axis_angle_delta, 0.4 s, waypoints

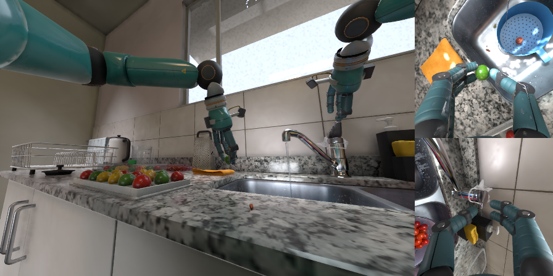R 717 -111 372, 82 0 -57, 57 -1 82, 21, tips 0 -20 145, 12 19 147, -12 19 147. L 558 186 235, 43 -6 -90, -68 -68 -28, 20, tips 0 18 145, 12 -18 146, -12 -19 146. Base. Head 29 -9. Camera 165 42 228, 86 48 15, 49 -87 0

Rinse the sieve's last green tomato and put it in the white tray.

right position: 0.0 0.0 0.0; gripper: 2.2; thumb: 0.0 0.0 0.0; index: 0.0 0.0 0.0; middle: 0.0 0.0 0.0
left position: -5.6 8.4 0.7; rotation: 0.13 0.99 0.06 9.7; gripper: 0.5; thumb: 0.0 -0.6 -0.2; index: 0.0 0.3 -0.1; middle: 0.0 0.5 -0.2
base: 0.0 0.0 0.0
